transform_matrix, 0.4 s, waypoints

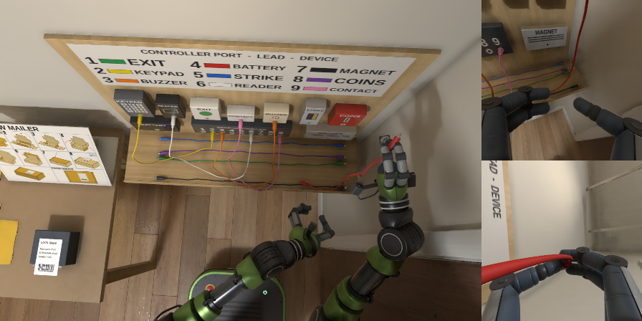R 593 -299 607, 55 31 78, -82 2 57, 0, tips 0 -7 126, 12 5 129, -12 12 131. L 489 -237 179, 77 -36 -53, -42 -91 0, 30, tips 0 24 129, 12 -23 130, -12 -23 130. Base. Camera 394 -37 1268, 22 3 -98, 5 -100 -2
right matrix: -0.159 -0.822 0.546 0.593 0.950 0.024 0.313 -0.299 -0.270 0.568 0.777 0.607; gripper: 0.000; thumb: 0.000 -0.007 0.126; index: 0.012 0.005 0.129; middle: -0.012 0.012 0.131
left matrix: 0.476 -0.423 0.771 0.489 -0.227 -0.906 -0.358 -0.237 0.850 -0.005 -0.527 0.179; gripper: 0.030; thumb: 0.000 0.024 0.129; index: 0.012 -0.023 0.130; middle: -0.012 -0.023 0.130
base: 0.000 0.000 0.000

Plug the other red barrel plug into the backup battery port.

right matrix: -0.117 -0.841 0.529 0.586 0.953 0.054 0.297 -0.296 -0.278 0.539 0.795 0.750; thumb: 0.000 0.003 0.120; index: 0.012 -0.001 0.124; middle: -0.012 -0.001 0.124
left matrix: 0.477 -0.423 0.770 0.489 -0.230 -0.906 -0.355 -0.237 0.848 -0.007 -0.530 0.178
